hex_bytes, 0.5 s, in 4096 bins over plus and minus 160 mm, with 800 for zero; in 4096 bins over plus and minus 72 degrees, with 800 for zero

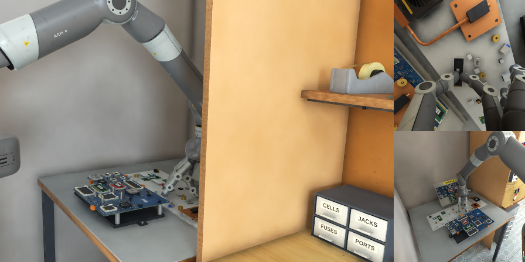R 32 405 1178, 0 100 0, -100 0 -6, 0, tips 0 -12 176, 30 114 166, 0 10 178, -30 111 167. Base. Camera 437, 1 18 98, 100 -4 0

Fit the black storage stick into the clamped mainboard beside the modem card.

7E8B745737FF8066B1FFF8008008008007E4816800800800800800800800800800
